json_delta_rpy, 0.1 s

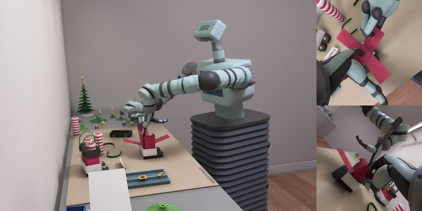R 561 35 104, 15 62 -77, 12 76 64, 0, tips 15 29 91, 16 42 91, 5 38 54. L 515 114 103, -64 16 -75, -72 18 66, 81, tips 12 31 89, 18 -110 90, 3 -110 91. Base. Camera 1180 1436 539, -44 -87 -20, -89 46 -3

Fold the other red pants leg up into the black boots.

{"right": {"grip": 0.04, "thumb": {"thumb_x": 0.0, "thumb_y": -2.7, "thumb_z": 0.1}, "index": {"index_x": -0.4, "index_y": 3.0, "index_z": 0.1}}}
